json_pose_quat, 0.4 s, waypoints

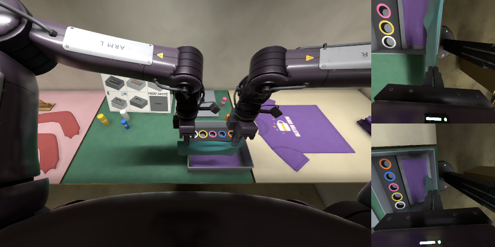R 337 -185 236, -27 1 -96, -96 1 27, 3. L 340 -5 237, -27 1 -96, -96 0 27, 3. Base. Head 0 55. Camera 128 -1 661, 57 0 -82, 0 -100 0
{"right": {"position": [0.337, -0.185, 0.236], "rotation": [0.092, 0.698, -0.703, -0.098], "gripper": 0.003}, "left": {"position": [0.340, -0.005, 0.237], "rotation": [0.095, 0.700, -0.700, -0.101], "gripper": 0.003}, "base": [0.000, 0.000, 0.000], "head": [-0.001, 0.959]}

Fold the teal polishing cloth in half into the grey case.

{"right": {"position": [0.322, -0.248, 0.236], "rotation": [0.121, 0.697, -0.696, -0.121], "gripper": 0.006}, "left": {"position": [0.323, -0.069, 0.236], "rotation": [0.124, 0.699, -0.693, -0.124], "gripper": 0.005}}
